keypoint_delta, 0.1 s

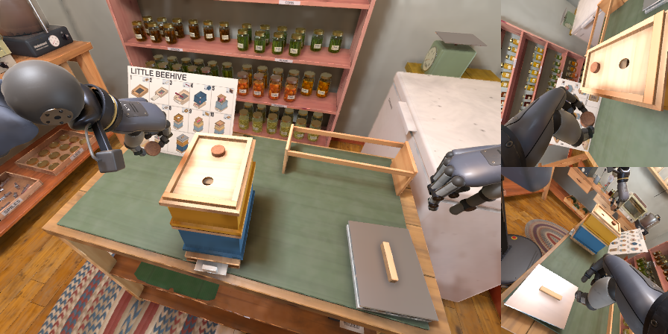R 353 348 235, 0 100 0, -98 0 20, 9, tips 15 30 125, 15 65 125, 6 43 74, -10 40 66, -21 39 60. L -209 320 368, -28 91 30, -74 -1 -67, 15, tips 15 -26 124, 16 -67 126, 7 -45 62, -10 -43 56, -22 -42 51. Base. Camera 1419, 0 72 69, 100 0 0

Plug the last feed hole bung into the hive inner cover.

R500499500495501501504501500t500500500i500500500m500500500r500500500l500500500 L506481506535512480512512460t501490498i500509498m500501501r500500500l500500500
